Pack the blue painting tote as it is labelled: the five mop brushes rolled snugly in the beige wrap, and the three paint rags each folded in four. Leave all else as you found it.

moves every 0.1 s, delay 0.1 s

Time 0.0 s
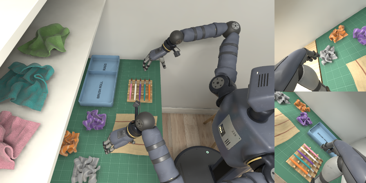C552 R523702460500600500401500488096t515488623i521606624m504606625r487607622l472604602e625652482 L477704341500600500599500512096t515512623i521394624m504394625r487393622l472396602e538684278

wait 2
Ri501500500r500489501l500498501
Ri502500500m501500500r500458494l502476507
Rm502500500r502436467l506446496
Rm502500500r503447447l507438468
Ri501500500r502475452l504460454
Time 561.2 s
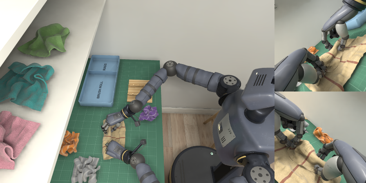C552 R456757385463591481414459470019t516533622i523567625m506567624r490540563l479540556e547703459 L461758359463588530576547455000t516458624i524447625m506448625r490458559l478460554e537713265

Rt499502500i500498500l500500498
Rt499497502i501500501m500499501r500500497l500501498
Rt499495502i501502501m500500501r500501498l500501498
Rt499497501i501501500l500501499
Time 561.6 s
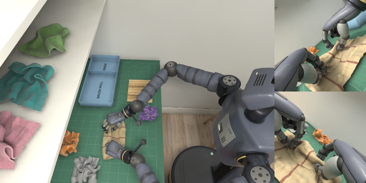C552 R456757385461590480415456469014t516536622i523565624m506565624r490540560l479540554e548705460 L461758359463588530576547455000t516458624i524447625m506448625r490458559l478460554e537713265

Ri500499500m500499500r500501500
Ri500499500r500501501l501500501
Rt500499500r500500502l501499502
Rr500500502
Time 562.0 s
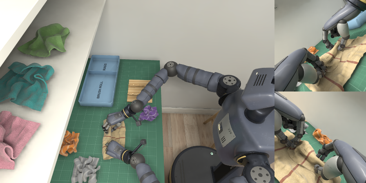C552 R456757385461590480415456469018t515532623i524565625m506565624r490541559l478541553e548705460 L461758359463588530576547455000t516458624i524447625m506448625r490458559l478460554e537713265

Rt500498501i500501500m500500501r500499503l500499502 L501500500t500498499i499500499m500501499r500500502l501500501
Rl500499502 L502500499t499503500i500497500m500496500r500500503l500500503
Rr500500502l500500502 L502499499t499506500i500495500m500494500r500500504l500500504
Rr500500502l500500502 L502499499t499508501i500494501m500493501r500500504
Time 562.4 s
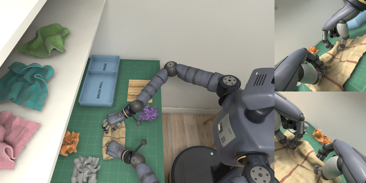C552 R456757385461590480415456469020t515531624i524566625m507565625r490540562l479539556e548705460 L462758359463588530576547455000t515459624i524445625m506446625r490458561l478460555e537713265

Li500495501m500495501r500500502
L501499499t500504500i500496500m500496500r500500502l500500501
L503498498t500502500i500498500m500498500
L504497498t500502500r500501501
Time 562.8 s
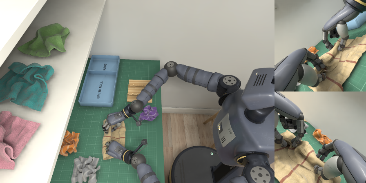C552 R456757385461590480415456469020t515530624i524566625m506565625r490541564l478540558e548705460 L462758359463588530576547455012t515467624i524440625m506439625r490458564l478460558e538713264

Rr500500501 L504497498r500501501l501501501
Rl500500501 L504497498i500499500m500499500
L505496498r500501501
L505496498
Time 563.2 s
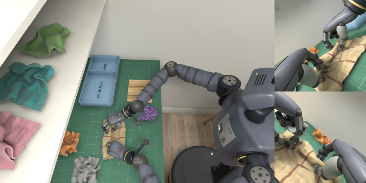C552 R456757385461590480415456469020t515530624i524566625m506566625r490541565l478540558e548705460 L464756358463588530576547455014t515468624i524439625m506438625r490459566l478461559e539713263

L505496498l500500501
L504496498t500502500i500499500m500499500
L504495498499501499500
L503494498498502499500t500502500i500498500m500498500
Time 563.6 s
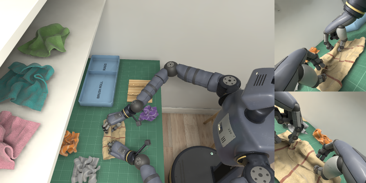C552 R456757385461590480415456469020t515530624i524566625m506566625r490541565l478540559e548705460 L466754357463588530576547455016t515469624i524438625m506437625r490460566l478461560e539712261

L503493498498503499500
L503493498498503498500t501502500i500498500m500498500
L502492497498503498500
L503493497498503498500t500502500i500498500m500498500
